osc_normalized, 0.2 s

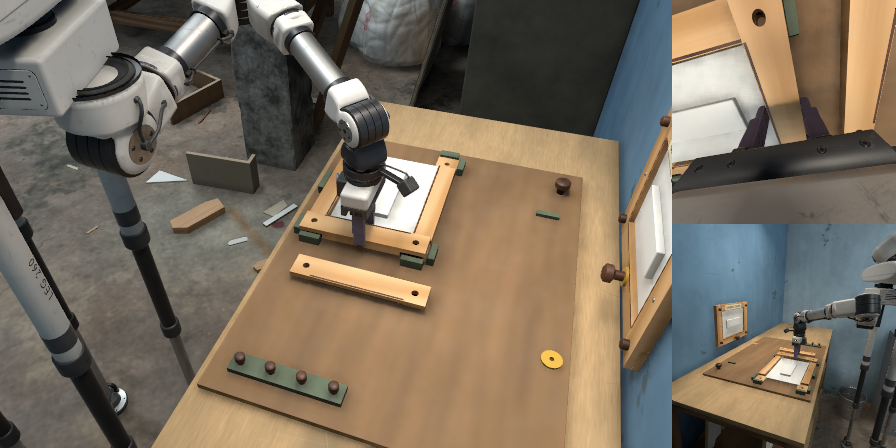R 620 68 888, 2 0 -100, -25 -97 -1, 44. Base. Camera 652 -685 1594, -8 73 -68, 100 9 -2

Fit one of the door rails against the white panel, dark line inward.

[0.004, 0.003, -0.014, 0.005, 0.014, 0.000, 0.41, 0.000, 0.000, 0.000]
